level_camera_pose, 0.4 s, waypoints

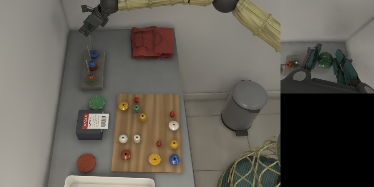R -268 998 1032, -58 79 19, 31 0 95, 46. Base. Camera 1234, -1 84 55, 100 1 0
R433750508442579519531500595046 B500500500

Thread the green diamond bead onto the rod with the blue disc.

R433765508442579519531500595040
